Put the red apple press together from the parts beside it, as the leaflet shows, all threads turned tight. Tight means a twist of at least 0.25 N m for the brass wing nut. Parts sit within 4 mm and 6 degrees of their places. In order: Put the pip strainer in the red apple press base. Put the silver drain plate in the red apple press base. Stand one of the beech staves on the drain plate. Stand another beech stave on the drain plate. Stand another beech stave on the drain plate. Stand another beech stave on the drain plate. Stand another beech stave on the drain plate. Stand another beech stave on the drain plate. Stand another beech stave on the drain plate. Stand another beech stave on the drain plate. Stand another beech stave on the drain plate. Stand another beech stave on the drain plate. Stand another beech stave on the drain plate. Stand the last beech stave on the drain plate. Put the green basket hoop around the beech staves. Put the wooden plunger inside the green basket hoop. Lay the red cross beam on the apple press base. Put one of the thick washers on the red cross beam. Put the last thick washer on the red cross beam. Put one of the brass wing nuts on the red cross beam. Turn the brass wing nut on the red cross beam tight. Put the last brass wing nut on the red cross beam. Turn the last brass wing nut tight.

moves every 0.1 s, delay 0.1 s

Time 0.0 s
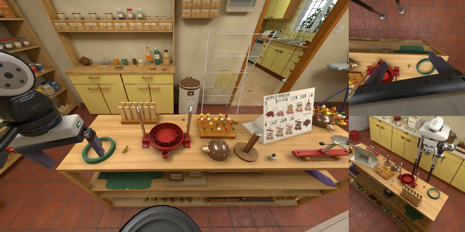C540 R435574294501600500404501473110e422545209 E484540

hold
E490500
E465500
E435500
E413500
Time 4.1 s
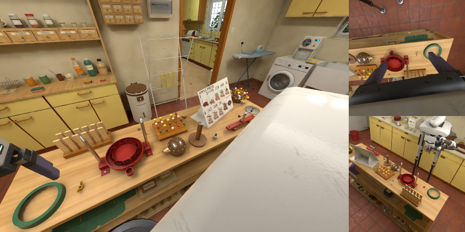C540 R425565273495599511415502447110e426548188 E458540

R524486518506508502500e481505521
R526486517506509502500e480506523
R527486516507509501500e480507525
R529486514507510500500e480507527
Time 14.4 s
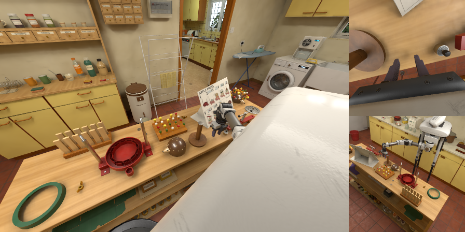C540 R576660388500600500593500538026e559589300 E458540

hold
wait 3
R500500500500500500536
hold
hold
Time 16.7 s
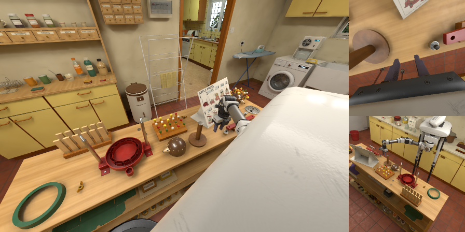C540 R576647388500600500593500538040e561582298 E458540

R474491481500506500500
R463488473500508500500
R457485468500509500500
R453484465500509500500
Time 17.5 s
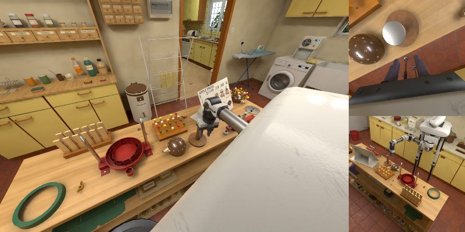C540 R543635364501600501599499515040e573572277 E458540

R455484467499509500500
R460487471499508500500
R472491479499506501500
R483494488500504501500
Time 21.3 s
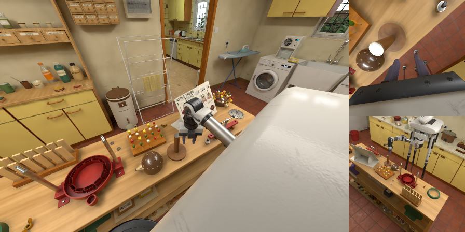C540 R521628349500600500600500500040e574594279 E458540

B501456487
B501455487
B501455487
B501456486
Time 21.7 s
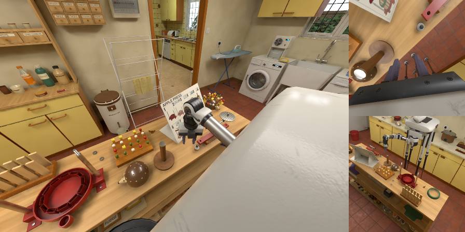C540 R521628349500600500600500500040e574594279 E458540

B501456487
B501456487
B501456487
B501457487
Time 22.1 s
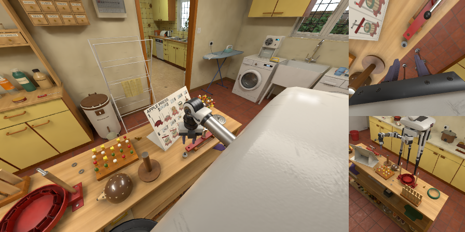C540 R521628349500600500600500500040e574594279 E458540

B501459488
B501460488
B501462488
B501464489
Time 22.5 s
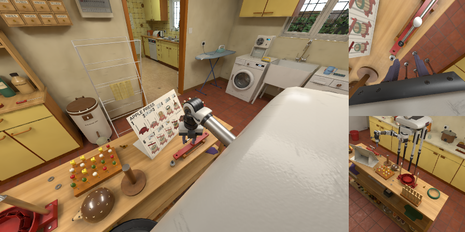C540 R521628349500600500600500500040e574594279 E458540

B501466490
B501468491
B501470491
B501473492
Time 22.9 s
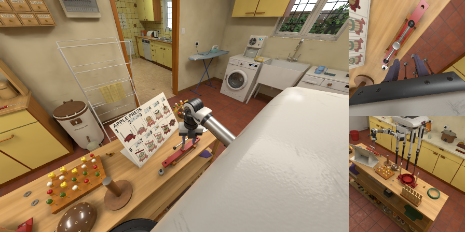C540 R521628349500600500600500500040e573594279 E458540

B501476493
B501480494
B500483495
B500486496
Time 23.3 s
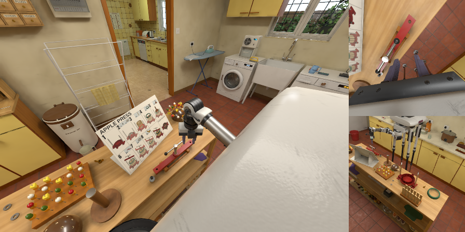C540 R521628349500600500600500500040e573594278 E458540

B500489497
B501493498
B501496499
hold
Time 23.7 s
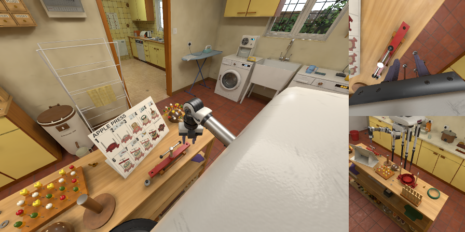C540 R521628349500600500600500500040e572594278 E458540

hold
hold
E508501
E532503
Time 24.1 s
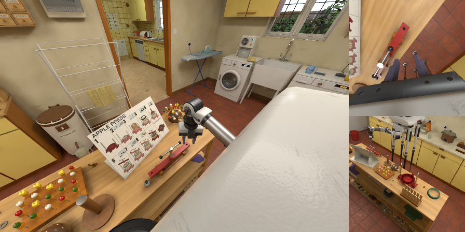C540 R522628349500600500600500499040e572594277 E458540

E565506
E596509
E616511
E618512
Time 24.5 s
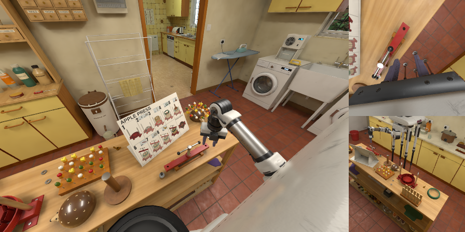C542 R561628335500600500594500465040e584593251 E478542

E603510
E571507
hold
hold
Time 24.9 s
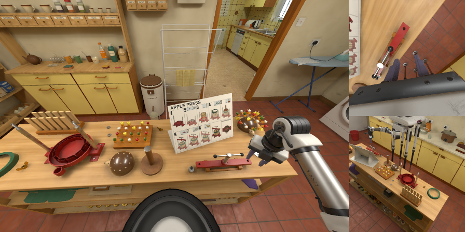C544 R594627307500600500575500434040e586592220 E499544

hold
hold
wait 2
R499500500
R493500501500502500500e500492497
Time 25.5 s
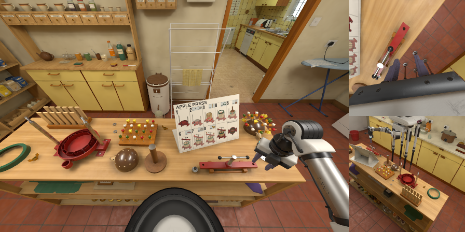C544 R595627305500600500574500433040e585592219 E500544

R484501502500504500500e501481497
R470502503500507500500e501469494
R456502505500511501500e502462499
R447502505500514501500e502472505
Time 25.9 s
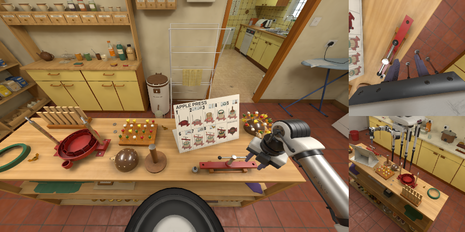C544 R583628307500600500566500425040e586581217 E500544

R442503506500515500500
R441503507500515500500
R441503507500514501500
R443505506500514501500
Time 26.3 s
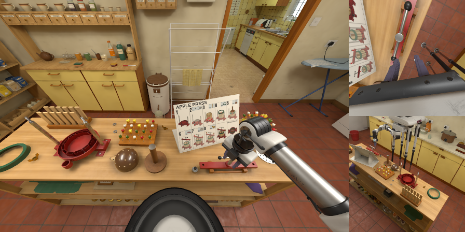C544 R557629310501600500548500412040e588576225 E500544

R445507506500514501500
R449511506500513501500e507504538
R454517505500512501500
R465524504500509501500
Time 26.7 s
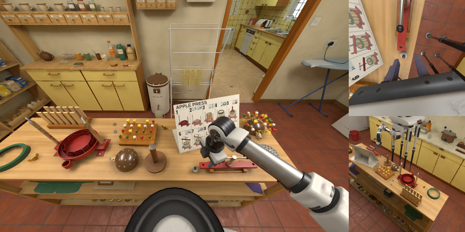C544 R535634313500600500530500405040e591576242 E500544

R476528502500506501500
R487524501500504500500
R496517501
R500510500
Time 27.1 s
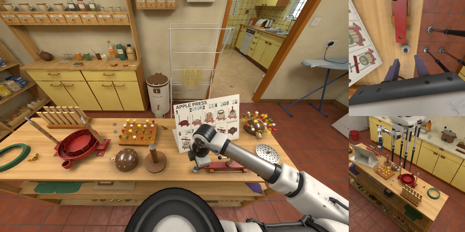C544 R528644314501600500524500403040e591581249 E500544

R500505500
hold
hold
hold
R502506501
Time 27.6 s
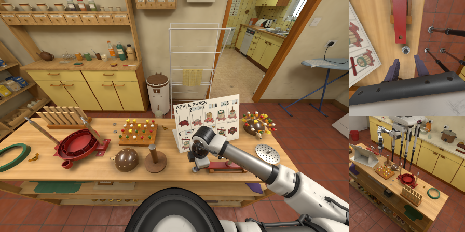C544 R528645314500600500524500403040e591582249 E500544

R503514502
R503521503
R503525503
R502521502
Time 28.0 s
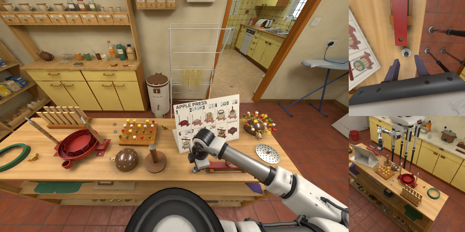C544 R530652315501600500524500403040e591585249 E500544

R501514500
R500508500
R500504500
R500502500500500501500
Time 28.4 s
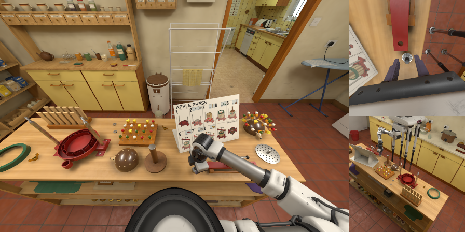C544 R530658315501600500524500403040e591587250 E500544

hold
hold
R500499500500500500467
hold
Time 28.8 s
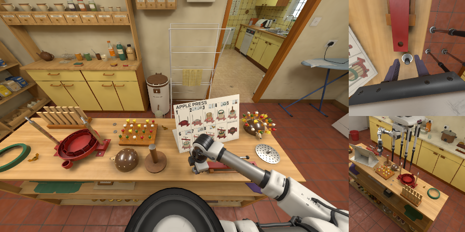C544 R530658315500600500524500403040e591588249 E500544

R500500500
hold
hold
hold
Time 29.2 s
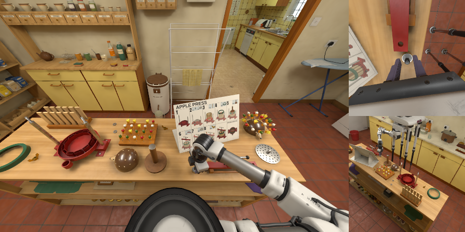C544 R530658315500600500524500403018e591588249 E500544

hold
hold
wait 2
R500492500
R500482500
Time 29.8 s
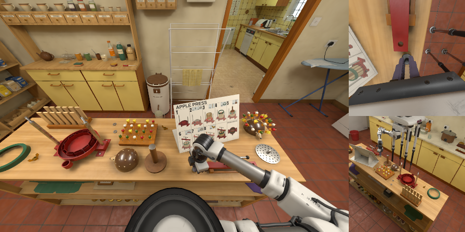C544 R530658315500600500524500403012e591587249 E500544

R500471500e500488500
R501462499e500482499
R501457499e501479500
R500456500
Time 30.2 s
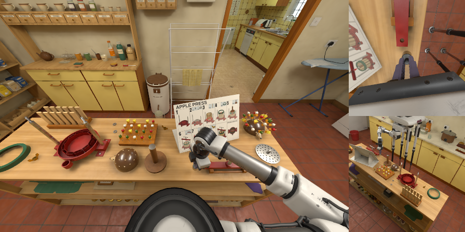C544 R530643315500600500524500403012e591579248 E500544

R498456500500499500500
R495456500
R488456500499498499500
R479458501499496499500
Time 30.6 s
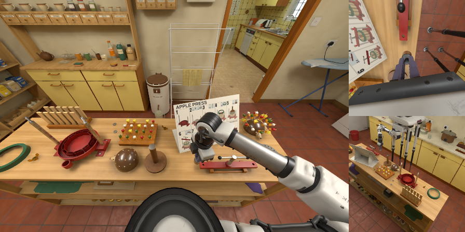C544 R528624315500600501525501403012e591569251 E500544

R468464501500494500500e494478533
R458471501500492501500e491480543
R449482501499490500500e486478555
R444492501499489500500e479479562
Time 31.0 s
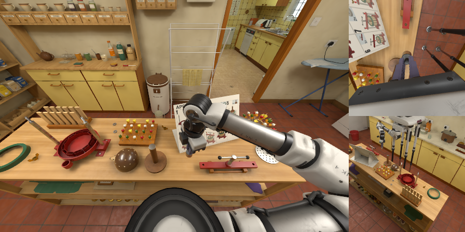C544 R513610315500600500535500406012e586559269 E500544

R441500501500489501500e472482563
R439503501500489501500e465483565
R438505501500488501500e457485565
R438505502500488501500e451488561
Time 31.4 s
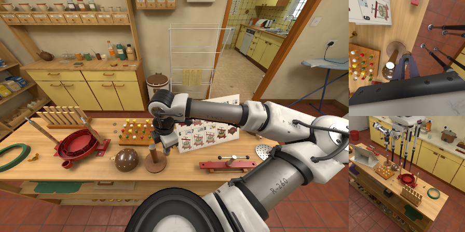C544 R487609316501600500550500414012e571551298 E500544

R439505502500488501500e446490555
R439505502500488501500e442492549
R438506502500489501500e439494543
R438506503500489500500e437498538
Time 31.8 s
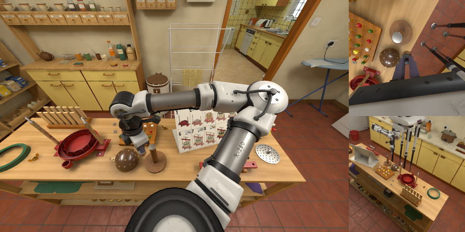C544 R460611317500600500565500424012e546546320 E500544

R438505503501488500500e436502533
R438505502501488501500e436503526
R438506502500488501500
R438506503500488501500
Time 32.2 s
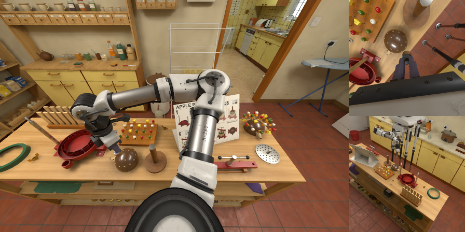C544 R433613317501600500577499437012e518547331 E500544

R437505503500488501500
R437505503500489501500
R438506503501489501500
R438506503501488501500
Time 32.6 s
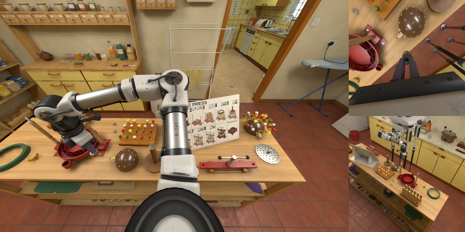C544 R406615318501600499587499451012e491551334 E500544

R438506503501488501500e441517493
R439508504500488501500
R441512504500489500500
R444516503501490500500
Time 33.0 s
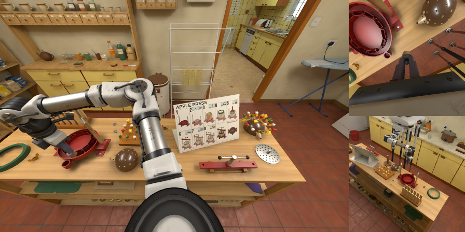C544 R379618319500600499595499468012e466558329 E500544

R450525503501491501500
R458533504501492501500
R471540504501494501500
R482542503501497501500
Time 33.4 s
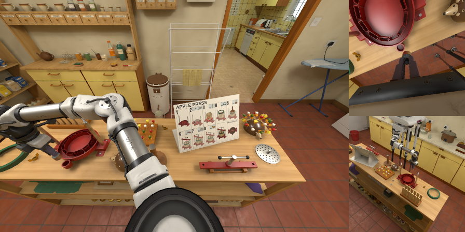C544 R359629319501600499598499480012e448567321 E500544

R492534502
R498522502
R500511501
R501506501500499500500
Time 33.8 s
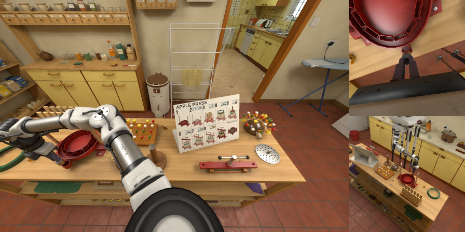C544 R356641320500600500598500481012e446573320 E500544

hold
hold
R500500500
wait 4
R501504502
